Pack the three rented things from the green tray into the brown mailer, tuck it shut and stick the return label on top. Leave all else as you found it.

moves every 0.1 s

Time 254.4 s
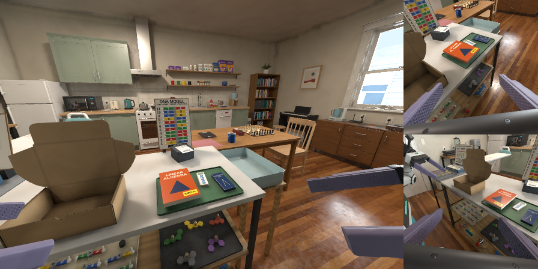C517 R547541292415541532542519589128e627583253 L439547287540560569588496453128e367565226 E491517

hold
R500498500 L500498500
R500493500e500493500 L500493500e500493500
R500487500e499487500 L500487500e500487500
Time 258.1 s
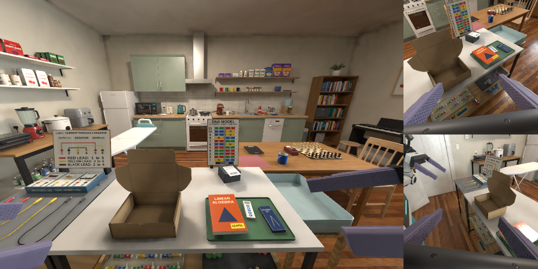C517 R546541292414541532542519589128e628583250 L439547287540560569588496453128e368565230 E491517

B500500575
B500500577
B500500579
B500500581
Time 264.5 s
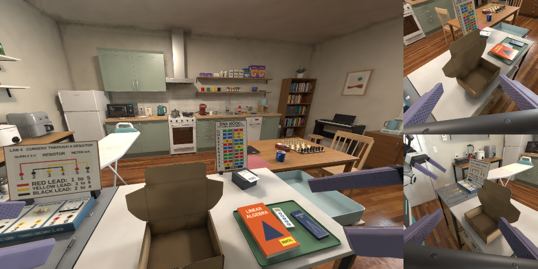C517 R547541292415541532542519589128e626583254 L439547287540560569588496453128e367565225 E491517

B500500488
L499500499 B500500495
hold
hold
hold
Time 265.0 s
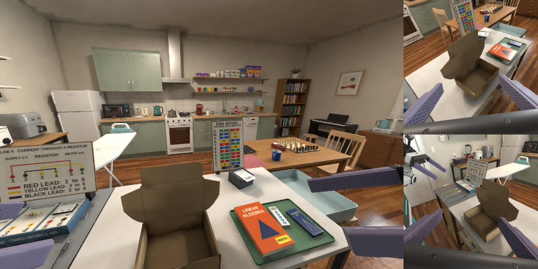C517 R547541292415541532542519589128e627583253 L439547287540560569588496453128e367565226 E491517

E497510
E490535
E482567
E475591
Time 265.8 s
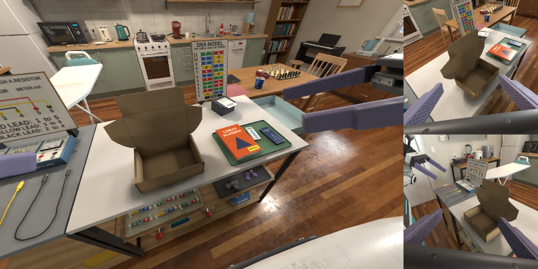C544 R537530300411541520530519594128e622572273 L431536281530560574594496465128e369554210 E483544

hold
hold
hold
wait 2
R501504508498502502491 L499505510499498500477
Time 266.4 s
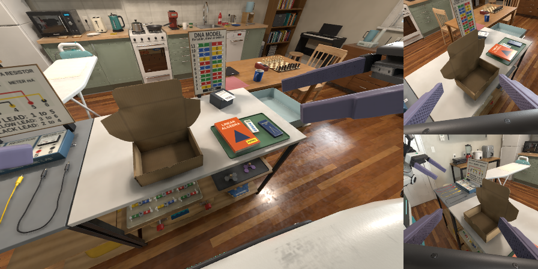C546 R537530301411541519529519594128e622572274 L431535281530560574594496466128e369554210 E483546

R502508518496505505481 L497510522498495500460
R504514531493510509500 L496517535497492500460e500492512
R505520540491513512471 L495523545496490500460e503498529
R507525548489516515500 L496529552495488501500e507506544
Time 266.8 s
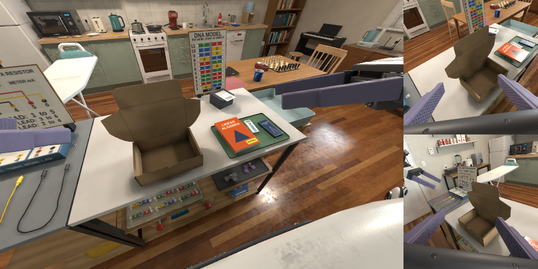C546 R538536313409532527537532587105e616584270 L429543295521564574597495476111e369551216 E483546

R508530554487519517485 L497533553495485501460
R509534553485521518500 L501535544495485501460
R509534548485522517500 L503535533495486501466
R506523530490515510500e494511475 L502523518497491501500
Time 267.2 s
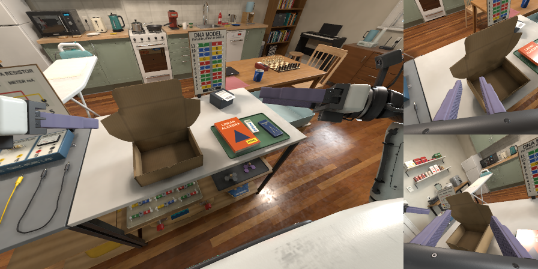C546 R542550336414516549548561564090e604599258 L429558314505571570600495498037e375556235 E483546

Re518491479 L501508506
Re527481482
R500499499e526480483
Re524479485
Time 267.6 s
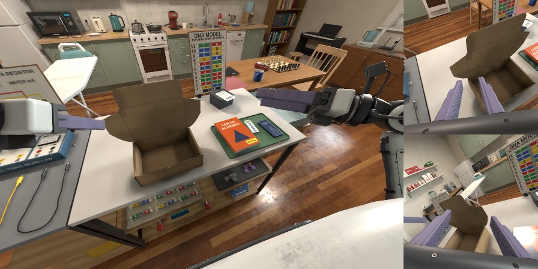C546 R542552339416516552549564559090e613593250 L429560316503571570600496501037e376557237 E483546

R501500501500501501490e522479486 L500501500500499500497
R502511508496506505500e511490481 L503515501498495500500
R505528517490514510500 L508535503496490500500
R507540516487518512500 L511551504494487501500
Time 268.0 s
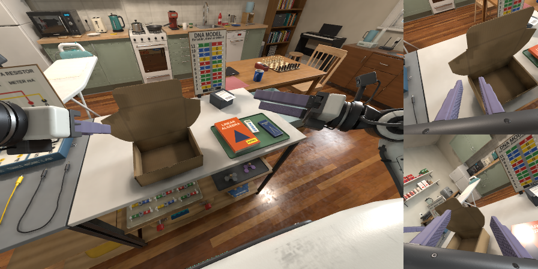C546 R543558342421514560550572549087e618589242 L431568317497573568600496509037e378559240 E483546

R507545508486519513500 L512560503494485501500e515516516
R507551502486521514500 L511560502494485501500e510506514
R507557499485522516500 L510557501494487500500e510501514
R508561498485522517500 L508546501495490500500e509503512
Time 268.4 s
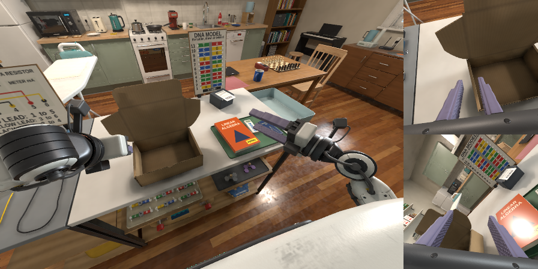C546 R546580344440513579541590516080e605597223 L436594318482579558595499530034e384564247 E483546

R508562497485521518500 L505532501497493500500e507502509
R507558496487519517500 L503517500498496500500e503500505
R507552496488517515500 L501506499
R505540496491514511500
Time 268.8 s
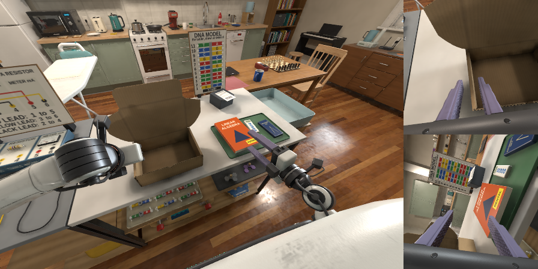C546 R550606343462518591517598488080e579603207 L437603318478581554593500537034e386564249 E483546

R503527497494509507500
R502515499496505504500
R501506500
hold
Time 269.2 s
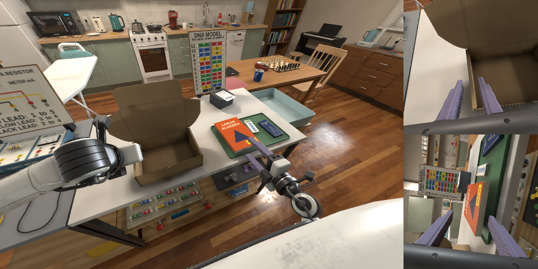C546 R551614342469520593508598481080e570604204 L437603318478581554593500537034e386564249 E483546

hold
R497502510 L498516505
R494504519e497511520 L497533509
R492505522e497511522 L496542512
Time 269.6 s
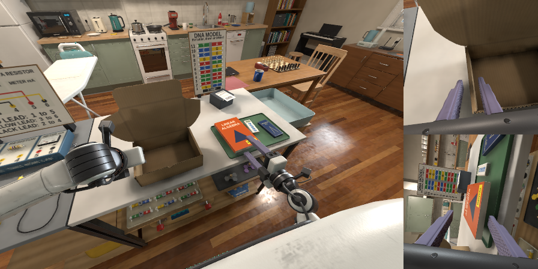C546 R549615346469521593508598481080e569606209 L436610320478581554593500537034e386567248 E483546

R493504520 L496542512
R495503515 L496535510
R497503510 L497526507
R499501505 L499513503
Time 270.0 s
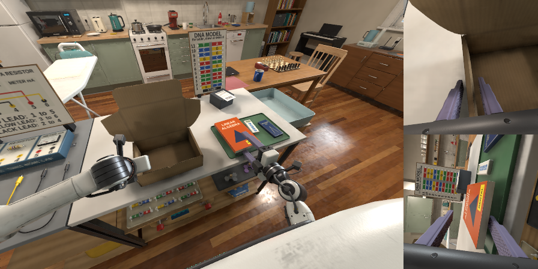C546 R547616353469521593509598481080e566610216 L435625324478581554593500537034e388573245 E483546

hold
R500500500
R500500500500500500460 L500500500500500500466
R500500500500500500460
R500499500500500500460
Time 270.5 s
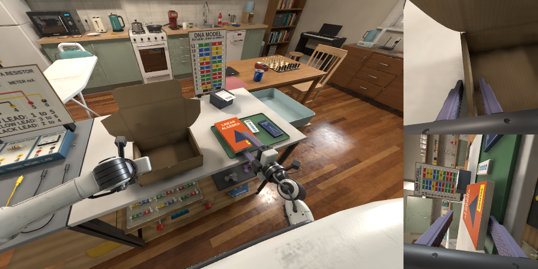C546 R547616354469521593509598481080e566610216 L435627324478581554593500537026e388573245 E483546

hold
R500499501500500500460
R500500500500500500460
R500500500
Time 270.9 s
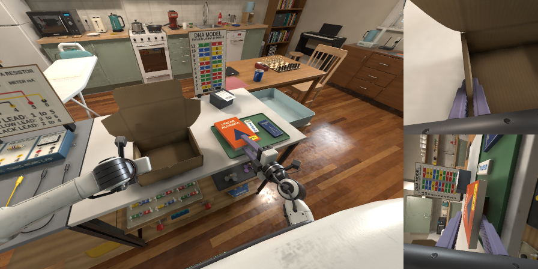C546 R547616354469521593509598481040e566610216 L435627324478581554593500537009e388573245 E483546

hold
hold
hold
hold
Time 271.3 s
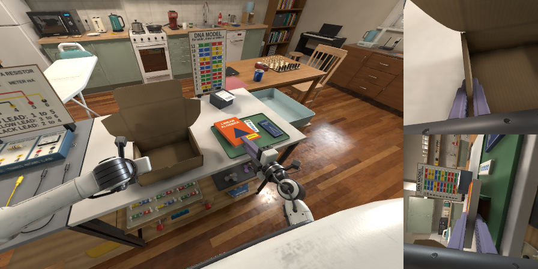C546 R547615354469519593508598482018e566610216 L435627324478581554593500537009e388573245 E483546

hold
hold
hold
R501487498e499501502
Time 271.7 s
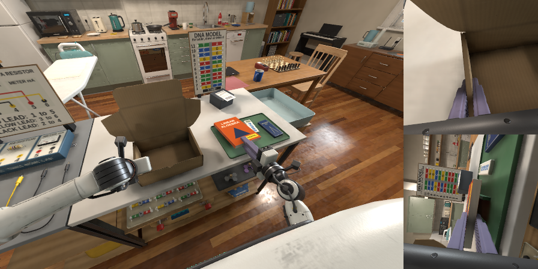C546 R547616354469519593508598483017e567610216 L435627324478581554593500537009e388573245 E483546

R501471498e498502505
R501462499498499499500
R499456501502496501500
R496463500501488500500
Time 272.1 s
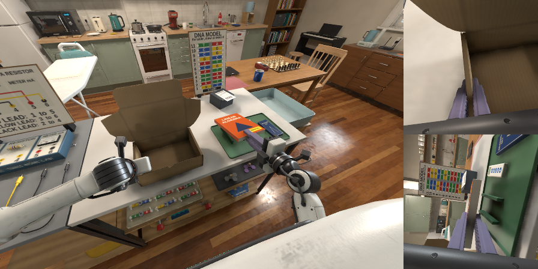C546 R547604353468524592509597478017e567611221 L435627324478581554593500537009e388573245 E483546

R494469499500480498500
R493475497498473497500
R493479496496470496500
R494480495497470495500
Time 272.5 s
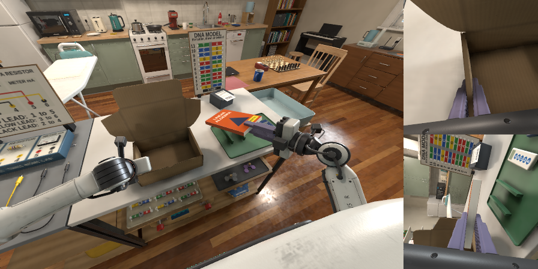C546 R544591352434531569523595479016e597605239 L435627324478581554593500537009e387573245 E483546

R493482493498472495500
R486484489498473495500
R477486485499473494500
R470489482500473494500
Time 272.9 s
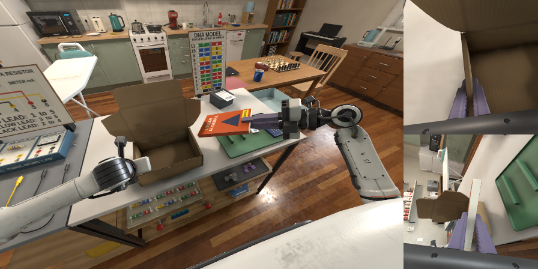C546 R538584347415541532540591489016e611593261 L435627324478581554593500537009e387573245 E483546

R466491481500475495500e498484542
R464494483500479496500
R461496486501482497500
R453497493501484497500
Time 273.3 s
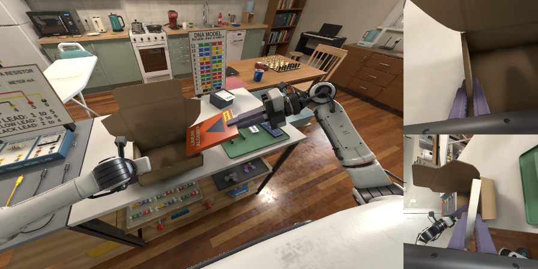C546 R522582339413550501550587504016e608586279 L435627324478581554593500537009e388573245 E483546

R445497500501485497500e462497544
R442498505502487497500e453498542
R444498507502490497500
R456498507501493498500
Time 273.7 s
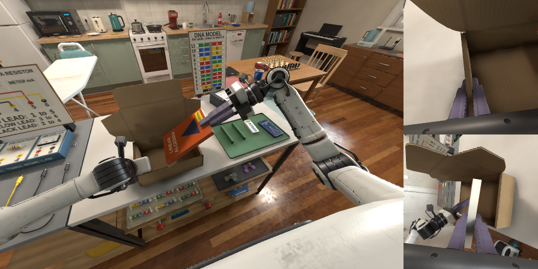C546 R501582340418556485554583516016e589583299 L435627324478581554593500537009e388573245 E483546

R471498506501496500500
R485498504501498501500
hold
hold
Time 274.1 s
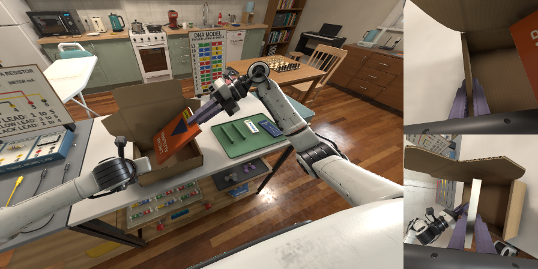C546 R490582342421558480555581520016e582581304 L435627324478581554593500537009e388573245 E483546

hold
R490508500500500500500
R480518499500499499500
R475524497501498499500
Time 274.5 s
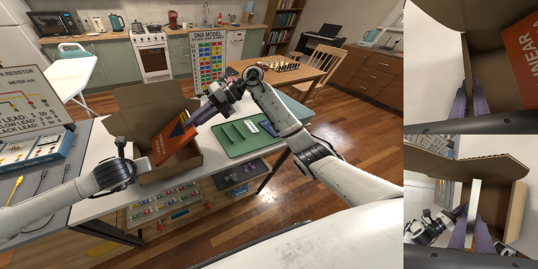C546 R485586342422560480556580521016e579582304 L435627324478581554593500537009e388573245 E483546

R476525496501498500500
R480525495
R485523495
R489518495
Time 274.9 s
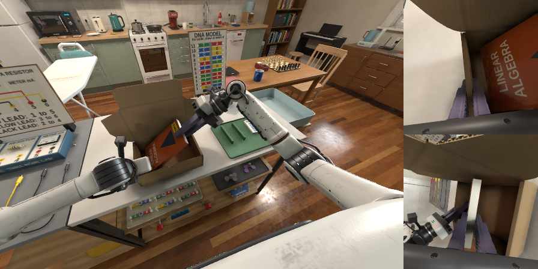C546 R476598340423561479556579523016e574586302 L435627324478581554593500537009e388573245 E483546

R492513497500500501540
R496507498500500501540
R499501499500500501540
R501500500500500500540
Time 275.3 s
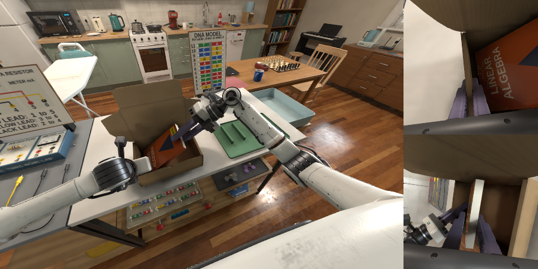C546 R474601339423560479556580523037e573587301 L435627324478581554593500537009e388573245 E483546

R501500500500500500540
R500500500500500500540
R500500500500500500540
R500500500500500500530
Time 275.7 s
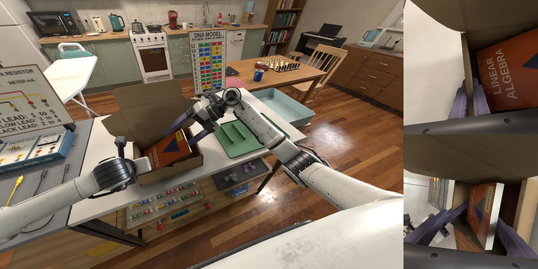C546 R474601339423560479556580522118e574587301 L435627324478581554593500537009e388573245 E483546

hold
hold
R501503500500500499500
R497508498502500494500e493499503
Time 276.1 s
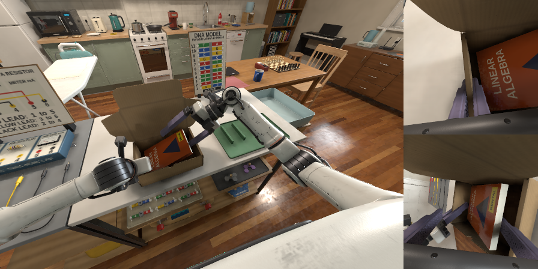C546 R474601339424561480557579523127e573587301 L435627324478581554593500537009e388573245 E483546

R492513496505500488500
R490518495506500483500
R490521495507499481500
R492522496507500481500
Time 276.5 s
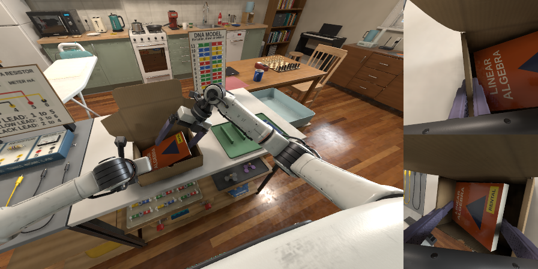C546 R470609337444582487576557530128e567583306 L434627324478581554593501537009e388573245 E483546

R496517499508500483500
R499516499507500483500
R500516500507500483500
R501519500507500483500
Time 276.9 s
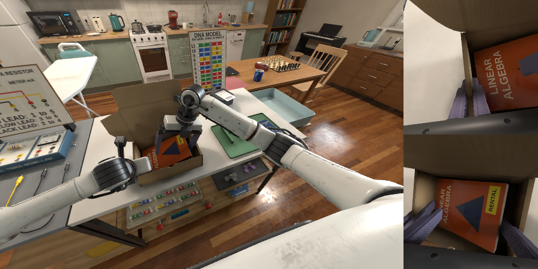C546 R471616337468595497589530535128e558577310 L434627324478581554593500537009e388573245 E483546

R502521501507500483500
R504523502506500485500
R505522502504500489500
R504514501502500494500
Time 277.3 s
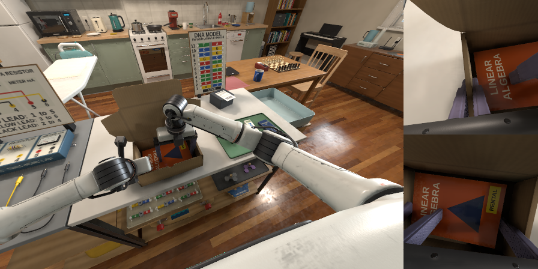C546 R472626338488599505593509537128e550575310 L435627324478581554593500537009e388573245 E483546

hold
R501500500
hold
R500497500 L500500500500500500509
R500481500
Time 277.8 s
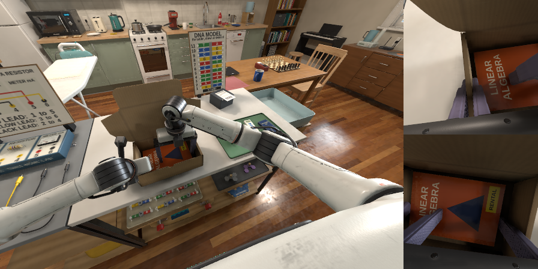C546 R472626338489599505593509537128e549575310 L435627324478581554593500537009e388573245 E483546

R501462499 L499500500500500500510
R504452495e503476512 L499500500500500500508
R509453493500500500484e511467516 L500497499
R518467500502500500500e523469514 L503483496
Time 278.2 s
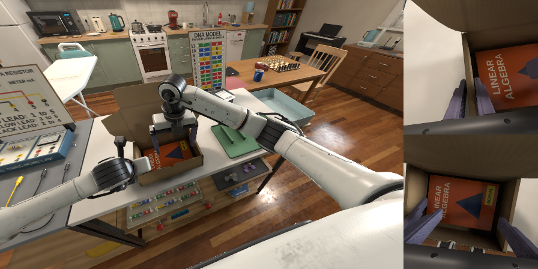C546 R474607336488599506593509537128e551565315 L435626324478581554593500537019e387573245 E483546

R527481509504500500469e530479509 L505467492
R539489516506501501500 L506455487
R549491521508502502460 L506451485500500500503
R557493525509502502476 L504453489499499499500e497476512
